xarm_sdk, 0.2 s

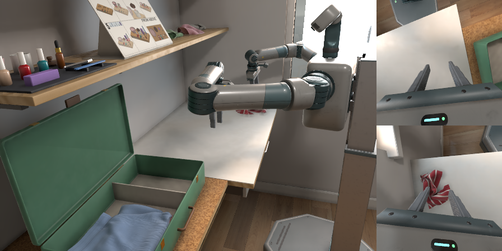R 551 -474 177, 0 -31 -95, -1 95 -31, 61. L 497 218 209, 0 1 -100, 0 100 1, 61. Base. Camera -111 1386 738, 51 -77 -38, -85 -53 -7
right.set_servo_cartesian([551.3, -473.9, 177.3, -161.9, 0.1, -179.6])
right.set_gripper_position(405)
left.set_servo_cartesian([497.2, 217.5, 208.8, 179.6, -0.1, -179.9])
left.set_gripper_position(404)
base.move(0.0, 0.0, 0.0)

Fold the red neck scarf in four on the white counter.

right.set_servo_cartesian([553.5, -474.7, 172.2, -162.4, 1.1, -184.6])
right.set_gripper_position(385)
left.set_servo_cartesian([497.1, 217.7, 208.8, 179.7, -0.1, -179.9])
